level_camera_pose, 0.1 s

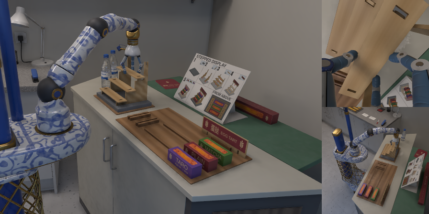R -134 496 1664, 1 100 0, 83 0 56, 63, tips 0 -46 147, 32 19 146, -30 19 147. Base. Camera 675, 2 39 92, 100 -6 0
R467624666501600500583500556063t500500500i500500500m500500500 B500500500

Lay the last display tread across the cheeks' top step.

R467625666501600500583500556048t500514498i496491498m504491498
